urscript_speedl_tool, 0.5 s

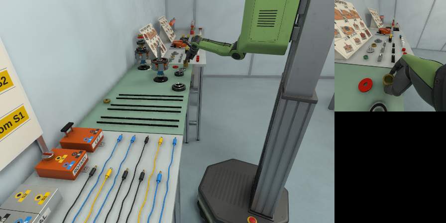R 125 452 1509, -44 88 17, 36 0 93, 18, tips 14 24 124, 16 69 125, 7 44 65, -10 41 57. Base. Camera 1303, -2 51 86, 100 4 0

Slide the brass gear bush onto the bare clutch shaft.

speedl(in_tool([0.150, -0.105, -0.109, 0.08, 0.13, -0.16]), a=5)
rq_move(246)
set_thumb([0.000, 0.000, 0.000])
set_index([0.000, 0.000, 0.000])
set_middle([0.000, 0.002, -0.004])
set_ring([0.000, 0.002, -0.002])
set_base([0.000, 0.000, 0.000])
